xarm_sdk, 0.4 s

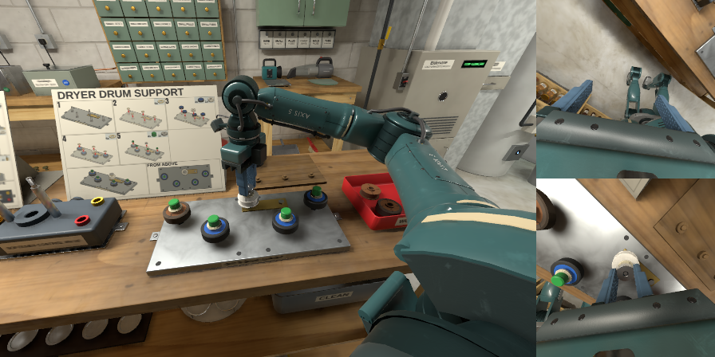R 457 -257 82, 0 0 -100, 46 -89 -1, 27. L 309 271 302, 0 1 -100, 0 -100 -1, 110. Base. Head -37 34. Camera 100 -53 384, 66 -49 -56, -60 -80 0
right.set_servo_cartesian([456.9, -256.7, 82.3, -179.7, 0.1, 27.3])
right.set_gripper_position(211)
left.set_servo_cartesian([309.3, 271.3, 301.8, -179.6, 0.2, 0.0])
left.set_gripper_position(850)
base.move(0.0, 0.0, 0.0)
head.move(-36.6, 34.4)

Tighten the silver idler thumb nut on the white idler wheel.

right.set_servo_cartesian([457.2, -258.0, 82.2, -180.1, 0.4, -14.7])
right.set_gripper_position(0)
left.set_servo_cartesian([309.4, 271.1, 301.9, -179.6, 0.2, 0.0])
base.move(-0.1, -0.1, 0.0)
head.move(-36.5, 34.4)
